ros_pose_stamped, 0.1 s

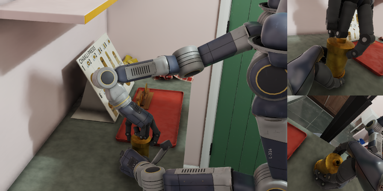R 432 60 907, 0 0 -100, -99 -10 0, 61, tips 15 10 125, 23 85 126, 6 86 125, -10 41 65, -21 39 59. L 429 58 824, 1 -79 -61, -96 17 -23, 58, tips 15 -9 124, 21 -81 125, 4 -85 125, -12 -82 122, -27 -80 109. Base. Camera 121 926 1511, 30 -85 -44, -94 -35 3
right_pose: {position: {x: 0.4322, y: 0.0599, z: 0.9072}, orientation: {x: 0.743, y: -0.669, z: -0.001, w: 0.002}}
right_gripper: {position: 0.0608}
right_thumb: {thumb_x: 0.0149, thumb_y: 0.0097, thumb_z: 0.1247}
right_index: {index_x: 0.0234, index_y: 0.0855, index_z: 0.1258}
right_middle: {middle_x: 0.0060, middle_y: 0.0856, middle_z: 0.1253}
right_ring: {ring_x: -0.0102, ring_y: 0.0405, ring_z: 0.0650}
right_little: {little_x: -0.0213, little_y: 0.0392, little_z: 0.0587}
left_pose: {position: {x: 0.4289, y: 0.0582, z: 0.8244}, orientation: {x: 0.538, y: -0.718, z: 0.355, w: 0.260}}
left_gripper: {position: 0.0583}
left_thumb: {thumb_x: 0.0154, thumb_y: -0.0094, thumb_z: 0.1244}
left_index: {index_x: 0.0213, index_y: -0.0809, index_z: 0.1250}
left_middle: {middle_x: 0.0040, middle_y: -0.0846, middle_z: 0.1251}
left_ring: {ring_x: -0.0122, ring_y: -0.0818, ring_z: 0.1217}
left_little: {little_x: -0.0270, little_y: -0.0796, little_z: 0.1089}
base: {forward: 0.0000, left: 0.0000, turn_left: 0.000}

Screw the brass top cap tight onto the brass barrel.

right_pose: {position: {x: 0.4320, y: 0.0597, z: 0.9068}, orientation: {x: 0.739, y: -0.674, z: -0.002, w: 0.002}}
right_gripper: {position: 0.0429}
right_thumb: {thumb_x: 0.0169, thumb_y: 0.0439, thumb_z: 0.1177}
right_index: {index_x: 0.0225, index_y: 0.0689, index_z: 0.1239}
right_middle: {middle_x: 0.0060, middle_y: 0.0692, middle_z: 0.1216}
right_ring: {ring_x: -0.0103, ring_y: 0.0405, ring_z: 0.0625}
right_little: {little_x: -0.0207, little_y: 0.0392, little_z: 0.0562}
left_pose: {position: {x: 0.4288, y: 0.0578, z: 0.8241}, orientation: {x: 0.538, y: -0.719, z: 0.356, w: 0.259}}
left_gripper: {position: 0.0433}
left_thumb: {thumb_x: 0.0137, thumb_y: -0.0244, thumb_z: 0.1234}
left_index: {index_x: 0.0211, index_y: -0.0750, index_z: 0.1252}
left_middle: {middle_x: 0.0037, middle_y: -0.0780, middle_z: 0.1244}
left_ring: {ring_x: -0.0120, ring_y: -0.0798, ring_z: 0.1216}
left_little: {little_x: -0.0276, little_y: -0.0794, little_z: 0.1090}
